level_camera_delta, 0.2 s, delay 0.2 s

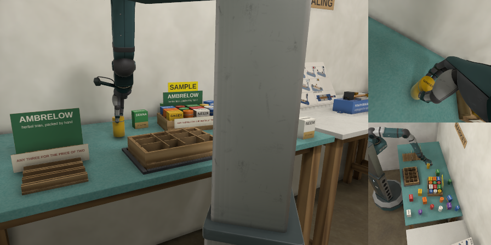R -261 241 1017, -12 99 -3, -17 0 98, 41, tips 15 19 124, 21 74 125, 4 75 125. Base. Camera 322, 0 25 97, 100 0 0

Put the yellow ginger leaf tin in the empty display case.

R482407489500496500485t501508499i499494499m500497500 B500500500
